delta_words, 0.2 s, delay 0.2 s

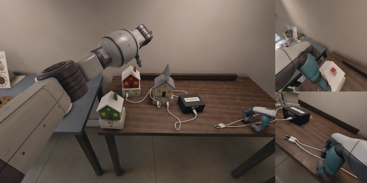R 688 677 492, -21 98 -5, -22 0 98, 14, tips 24 34 133, 26 83 135, 8 54 93. L -50 425 814, 8 98 20, 89 1 -45, 119, tips 22 14 152, 30 -128 154, 6 -130 155. Base. Camera 702, 0 64 76, 100 0 0

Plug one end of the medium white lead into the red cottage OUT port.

R left 1 down 8 away 6 open 1t500500500i499500501m500500500 L right 0 close 1t500500500i500498500m500500500 B500500500
